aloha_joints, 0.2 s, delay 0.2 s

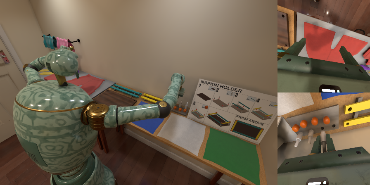R joints 102 56 -74 62 112 -102 39, 660 -497 82, 26 -1 -97, 6 100 0, 17. L joints 125 74 -81 118 164 -143 104, 433 355 190, 0 0 -100, 0 100 0, 110. Torso joints 173. Base. Camera -167 -610 687, 73 39 -57, 47 -88 0
[2.182, 1.288, -1.418, 2.055, 2.859, -2.497, 1.812, 1.00, 1.782, 0.985, -1.292, 1.074, 1.951, -1.779, 0.683, 0.15, 0.173, 0.000, 0.000, 0.000]

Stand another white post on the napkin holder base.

[2.181, 1.289, -1.418, 2.055, 2.858, -2.496, 1.811, 1.00, 1.808, 1.075, -1.298, 1.404, 2.037, -1.864, 0.869, 0.00, 0.173, 0.000, 0.000, 0.000]
